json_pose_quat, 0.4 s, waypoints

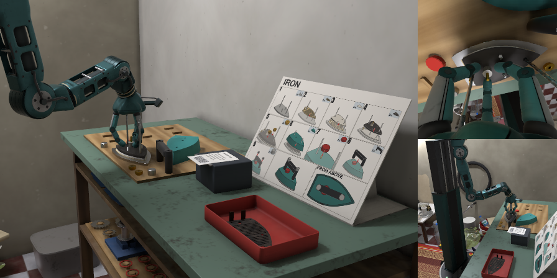R 380 219 50, 1 -4 -100, -55 -84 3, 31, tips 0 -24 152, 21 12 152, -21 12 152. Base. Camera 238 -1181 440, 26 93 -26, 96 -27 1
{"arm": {"position": [0.380, 0.219, 0.050], "rotation": [0.018, 0.958, -0.286, 0.011], "gripper": 0.031, "thumb": [0.000, -0.024, 0.152], "index": [0.021, 0.012, 0.152], "middle": [-0.021, 0.012, 0.152]}, "base": [0.000, 0.000, 0.000]}

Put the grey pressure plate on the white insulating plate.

{"arm": {"position": [0.380, 0.219, 0.055], "gripper": 0.032, "thumb": [0.000, -0.025, 0.152], "index": [0.021, 0.012, 0.153]}}
